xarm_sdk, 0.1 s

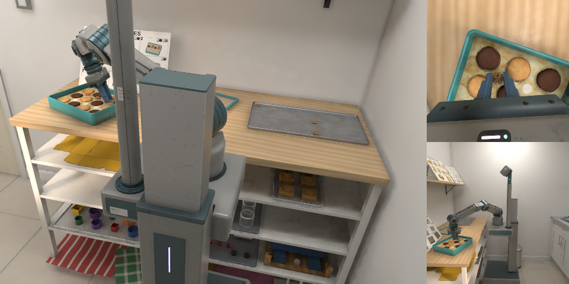R 441 496 52, 4 -35 -94, -100 -9 -1, 21. Base. Camera -745 -189 630, 85 16 -50, 22 -97 6
arm.set_servo_cartesian([441.0, 495.7, 52.5, -179.6, -20.6, -84.8])
arm.set_gripper_position(165)
base.move(0.0, 0.0, 0.0)

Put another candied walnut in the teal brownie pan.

arm.set_servo_cartesian([440.7, 495.0, 51.3, -179.6, -20.5, -84.8])
arm.set_gripper_position(281)
base.move(0.0, 0.1, 0.0)
